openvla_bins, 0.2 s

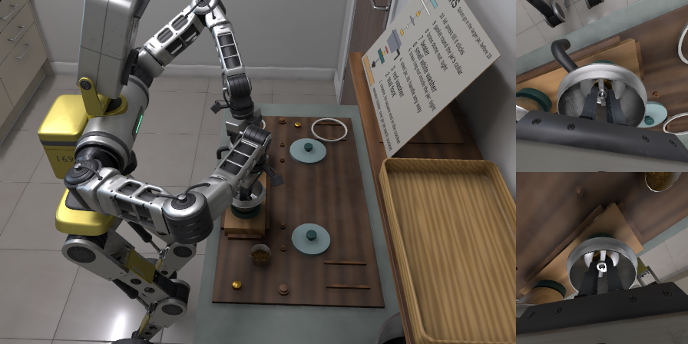R -33 60 1266, -14 65 74, -48 61 -63, 16. L -29 -72 1402, 12 77 63, 58 -57 59, 16. Base. Camera 1880, 1 -71 -70

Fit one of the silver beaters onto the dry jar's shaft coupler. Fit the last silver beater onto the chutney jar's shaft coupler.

128 128 128 128 128 128 0 128 128 128 128 128 128 0 128 128 128
